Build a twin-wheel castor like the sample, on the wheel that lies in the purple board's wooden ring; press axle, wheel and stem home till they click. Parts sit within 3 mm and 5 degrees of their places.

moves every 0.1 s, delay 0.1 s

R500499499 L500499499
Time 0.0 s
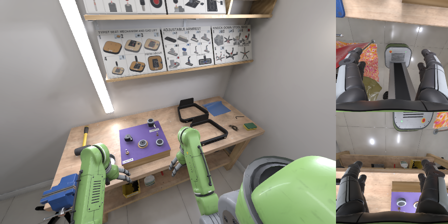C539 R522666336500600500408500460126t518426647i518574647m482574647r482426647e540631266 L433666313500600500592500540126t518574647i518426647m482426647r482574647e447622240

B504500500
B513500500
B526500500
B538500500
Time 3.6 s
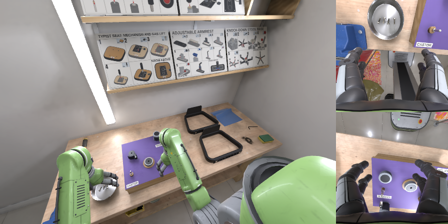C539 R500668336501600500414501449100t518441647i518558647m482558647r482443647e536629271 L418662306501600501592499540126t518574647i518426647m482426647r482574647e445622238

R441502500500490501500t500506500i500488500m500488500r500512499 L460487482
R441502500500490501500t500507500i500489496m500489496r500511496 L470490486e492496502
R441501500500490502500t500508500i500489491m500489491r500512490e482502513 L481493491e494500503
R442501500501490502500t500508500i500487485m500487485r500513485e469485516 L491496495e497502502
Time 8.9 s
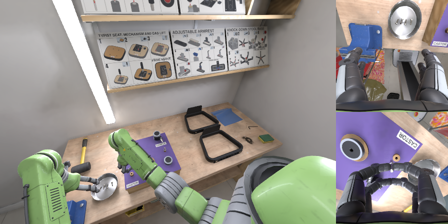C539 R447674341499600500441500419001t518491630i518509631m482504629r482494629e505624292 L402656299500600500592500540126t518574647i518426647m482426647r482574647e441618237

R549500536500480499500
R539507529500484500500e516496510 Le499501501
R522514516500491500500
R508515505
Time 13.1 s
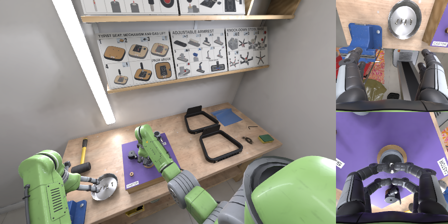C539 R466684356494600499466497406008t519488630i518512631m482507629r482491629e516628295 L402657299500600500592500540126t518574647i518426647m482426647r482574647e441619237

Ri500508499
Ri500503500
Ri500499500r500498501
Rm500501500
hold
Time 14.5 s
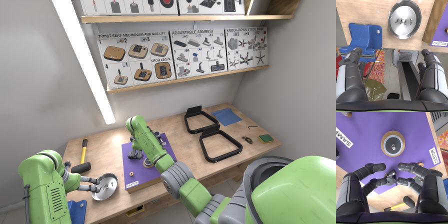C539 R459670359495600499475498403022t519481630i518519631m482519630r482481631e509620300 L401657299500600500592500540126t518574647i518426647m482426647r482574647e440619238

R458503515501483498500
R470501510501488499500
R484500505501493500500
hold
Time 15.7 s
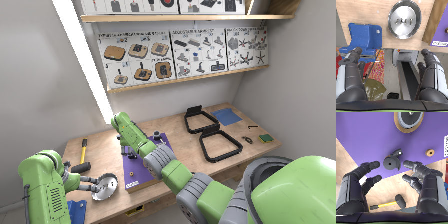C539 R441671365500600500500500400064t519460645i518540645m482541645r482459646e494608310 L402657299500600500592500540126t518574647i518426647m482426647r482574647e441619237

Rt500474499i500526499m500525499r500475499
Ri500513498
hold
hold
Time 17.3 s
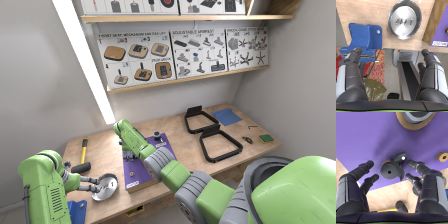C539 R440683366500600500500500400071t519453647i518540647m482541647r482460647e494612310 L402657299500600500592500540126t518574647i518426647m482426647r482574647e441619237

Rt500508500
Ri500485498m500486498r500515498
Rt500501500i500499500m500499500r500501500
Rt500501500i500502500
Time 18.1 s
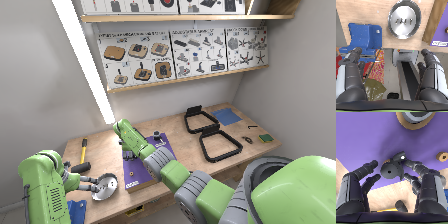C539 R440683366500600500500500400058t519463647i518536647m482537647r482464647e494612310 L402657299500600500592500540126t518574647i518426647m482426647r482574647e441619237

Rt500503500i500498500m500498500r500502500
Rt500511498i500486497m500486497r500514497
Rt500522493i500470489m500470489r500530489
Rt500533487i500456478m500456478r500544478
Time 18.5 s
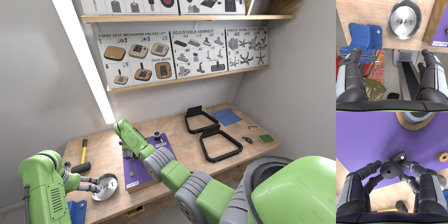C539 R440683366500600500500500400043t519470646i518528646m482529646r482471647e494612310 L402657299500600500592500540126t518574647i518426647m482426647r482574647e441619237

Rt499529487i500458477m500458477r500544476
Rt499521491i500465483m500465483r500538482
R502495499t498513495i500474490m500474490r500529489
R502488499t498506498i500484495m500483495r500520494
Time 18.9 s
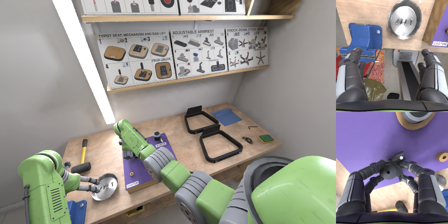C539 R440683366500600500500500400029t520478645i518523645m482524645r482474646e494612310 L402657299500600500592500540126t518574647i518426647m482426647r482574647e441619237

R506477498t498504499i500487496m500486496r500517495
R513467494t498504499i500488497m500488497r500516496
R526469489500501500500t499506498m500486496r500517495
R541481482499503499500t499508498i500486496m500484495r500519494
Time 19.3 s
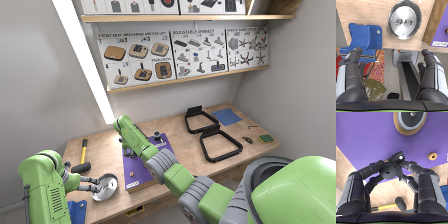C539 R443673364499600501500501400032t519476645i518523645m482525646r482473646e496612308 L402657299501600500592500540126t518574647i518426647m482426647r482574647e441619237

R552494477499503499500t499509497i500483495m500482494r500521493
R555500476499503499500t499510497i501483494m501481494r501522493
R548501479499503499500t499509497m501482494
R535501485m501482494r501521493
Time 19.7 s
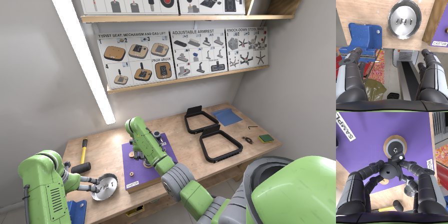C539 R463671356499600501495501400031t520476645i518523645m482524646r482473646e510620298 L402657299501600500592499540126t518574647i518426647m482426647r482574647e441619237

R521501491i501484495m501483494r501521493
R509501496
R502500498t498506499i501488497m501486496r501517495
Rt498504499i501491498m501489497r501514496
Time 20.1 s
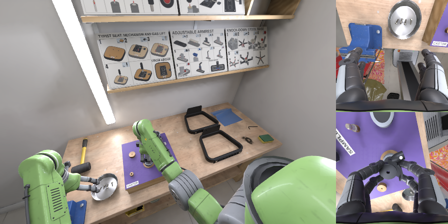C539 R470671353500600500494500400031t520476645i518523645m482524646r482473646e517623293 L402657299500600500592500540126t518574647i518426647m482426647r482574647e440619237

Ri501491497m501489497r501514496
Ri501491497m501490497r501514496
R501500499i501491497m501490497r501514496
R501505497500499500500i501491498m501489497r501514496
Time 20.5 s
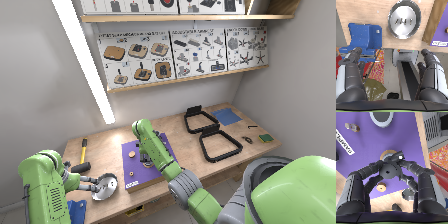C539 R470671353500600500494500400032t519475646i518524646m482525646r482472646e517622293 L402657299500600500592500540126t518574647i518426647m482426647r482574647e441619237

R500511496500497500500i501490497m501488496r501517495
R500513497
R501513498i501489497m501488496r501516495
R501513499i501489497m501488497r501515496
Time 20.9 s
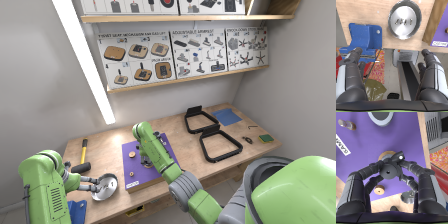C539 R470675352500600500497500400032t519476646i518524646m482525646r482473646e517624292 L402657299500600500592500540126t518574647i518426647m482426647r482574647e441619237

R501516499i501489497m501487497r501516496
R501515500t499506498i501489496m501487496r501516495
R501512499i501489497m501487496r501516495
R501506499i501489497m501487496r501516495
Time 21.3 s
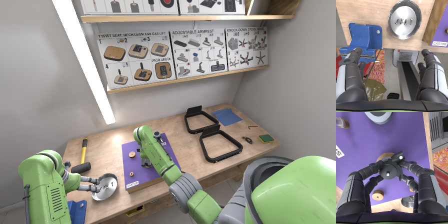C539 R470682352500600500497500400032t519476646i518524645m482525646r482473646e517627292 L402657299500600500592500540126t518574647i518426647m482426647r482574647e441619237

Ri501489497m501487496r501517495
Ri501488496m501486496r501517495
hold
hold
Ri501488497m501486496r501517495
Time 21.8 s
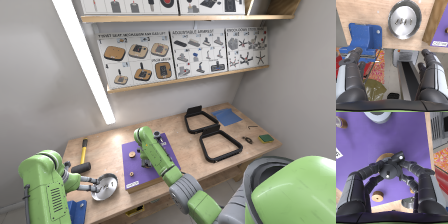C539 R470682352500600500497500400032t519476646i518524645m482525646r482473646e517628291 L402657299500600500592500540126t518574647i518426647m482426647r482574647e441619237

Rt500503499i501494498m501493498r501509498
Rt500501500i500499500m500499500r500501500
Rt500499500i500501500m500501500r500499500
Rt499498500i500501500m500502500r500498500
Rt499497500i500502500m500502500r500498500
Rt500497500i500502500m500502500r500497500
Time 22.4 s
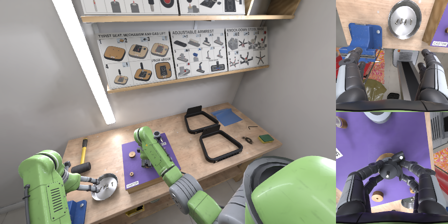C539 R470682352500600500497500400035t519474646i518526646m482527646r482471646e517628291 L402657299500600500592500540126t518574647i518426647m482426647r482574647e441619237

Rt500490500i500510500m500509500r500491500
Rt500486500i500515500m500512500r500485500
Rt499490501i500512501r500485501
Ri500506501r500493501
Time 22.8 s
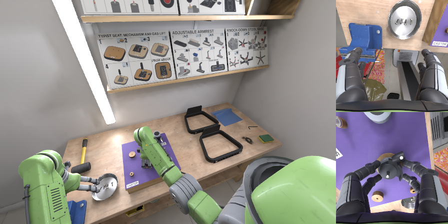C539 R470683352500600500497500400053t519465646i518534646m482534646r482464646e517628291 L402657299500600500592500540126t518574647i518426647m482426647r482574647e441619237

Rr500501500
Rr500504500
R501494500
R501485500
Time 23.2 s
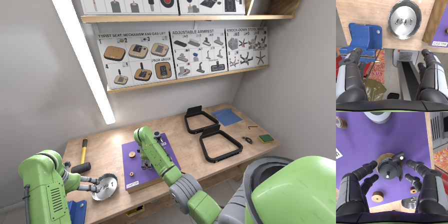C539 R470683352500600500497500400064t518460647i518540647m482540646r482459647e517628291 L402657299500600500592500540126t518574647i518426647m482426647r482574647e441619237

R506474500500495500500m500500501
R517466501500487500500
R531472503500477500500
R544488504500467500500
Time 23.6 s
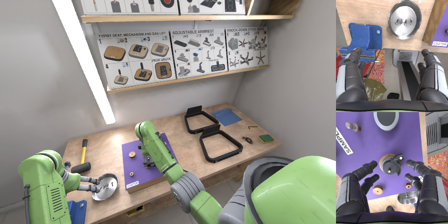C539 R474672353500600501509501400064t518460647i518540647m482540647r482460647e519624291 L402657299500600500592500540126t518574647i518426647m482426647r482574647e441619237

R552502505499461499500
R554507506499459499500
R547506505500464499500
R535504503500473500500
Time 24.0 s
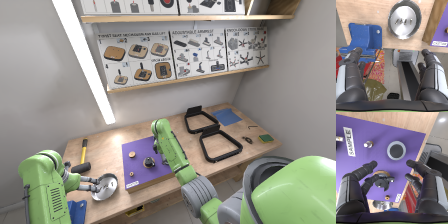C539 R494672355500600500558500419064t518460647i518540647m482540647r482460647e527622288 L401657299500600500592500540126t518574647i518426647m482426647r482574647e440619237

R521502501500484499500
R509501500500493499500
hold
hold
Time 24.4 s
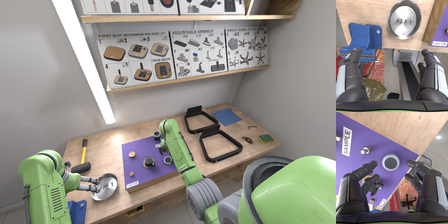C539 R502673356500600500574500432064t518460647i518540647m482540647r482460647e531621286 L401657299500600500592500540126t518574647i518426647m482426647r482574647e440619237

hold
hold
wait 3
R499507499
R498515500
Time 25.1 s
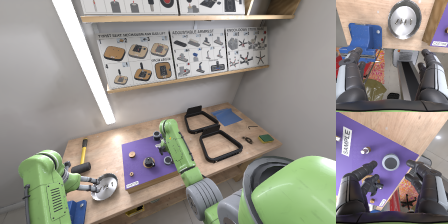C539 R502673356500600500573500432064t518460647i518540647m482540647r482460647e531621286 L402657299500600500592500540126t518574647i518426647m482426647r482574647e440619237

R498523501
R499527501
R500525499
R500518499
